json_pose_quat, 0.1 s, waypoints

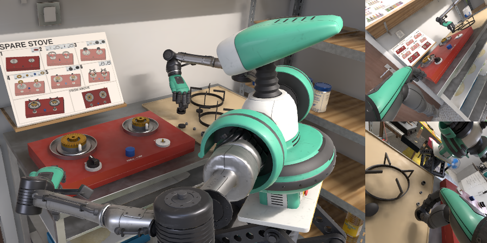R 510 -388 72, 1 1 -100, -79 61 0, 7, tips 15 35 124, 23 57 125, 6 56 125, -10 42 57, -22 42 52. L 479 382 120, 23 -32 -92, -52 76 -39, 90, tips 15 6 125, 21 -99 126, 4 -99 125, -12 -100 122, -28 -99 104. Base. Camera -115 938 729, 38 -81 -44, -89 -44 5
{"right": {"position": [0.510, -0.388, 0.072], "rotation": [0.007, -0.443, 0.896, 0.003], "gripper": 0.007, "thumb": [0.015, 0.035, 0.124], "index": [0.023, 0.057, 0.125], "middle": [0.006, 0.056, 0.125], "ring": [-0.010, 0.042, 0.057], "little": [-0.022, 0.042, 0.052]}, "left": {"position": [0.479, 0.382, 0.120], "rotation": [0.063, -0.292, 0.935, -0.190], "gripper": 0.090, "thumb": [0.015, 0.006, 0.125], "index": [0.021, -0.099, 0.126], "middle": [0.004, -0.099, 0.125], "ring": [-0.012, -0.100, 0.122], "little": [-0.028, -0.099, 0.104]}, "base": [0.000, 0.000, 0.000]}

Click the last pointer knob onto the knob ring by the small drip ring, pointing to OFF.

{"right": {"position": [0.486, -0.294, 0.114], "rotation": [0.009, -0.246, 0.969, 0.003], "gripper": 0.000, "thumb": [0.017, 0.056, 0.116], "index": [0.022, 0.048, 0.121], "middle": [0.005, 0.047, 0.120], "ring": [-0.010, 0.043, 0.056], "little": [-0.021, 0.041, 0.052]}, "left": {"position": [0.479, 0.381, 0.121], "rotation": [0.058, -0.290, 0.936, -0.189], "index": [0.021, -0.100, 0.126], "little": [-0.028, -0.100, 0.105]}}
